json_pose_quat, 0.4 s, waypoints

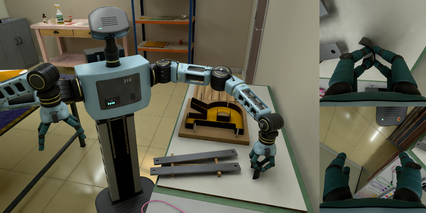R 337 -269 316, 0 0 -100, 0 100 0, 112, tips 19 -66 131, 19 66 131, -19 66 131, -19 -66 131. L 556 451 58, 0 0 -100, 56 83 0, 0, tips 19 7 130, 19 -9 131, -19 -10 130, -19 7 130. Base. Camera 1056 -228 794, -79 35 -50, 42 90 -3
{"right": {"position": [0.337, -0.269, 0.316], "rotation": [0.001, 0.000, -1.000, 0.000], "gripper": 0.112, "thumb": [0.019, -0.066, 0.131], "index": [0.019, 0.066, 0.131], "middle": [-0.019, 0.066, 0.131], "ring": [-0.019, -0.066, 0.131]}, "left": {"position": [0.556, 0.451, 0.058], "rotation": [0.000, 0.293, 0.956, 0.000], "gripper": 0.000, "thumb": [0.019, 0.007, 0.130], "index": [0.019, -0.009, 0.131], "middle": [-0.019, -0.010, 0.130], "ring": [-0.019, 0.007, 0.130]}, "base": [0.000, 0.000, 0.000]}

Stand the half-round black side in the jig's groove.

{"left": {"position": [0.556, 0.451, 0.072], "thumb": [0.019, -0.004, 0.125], "index": [0.019, 0.010, 0.121], "middle": [-0.019, 0.006, 0.122], "ring": [-0.019, -0.009, 0.121]}}
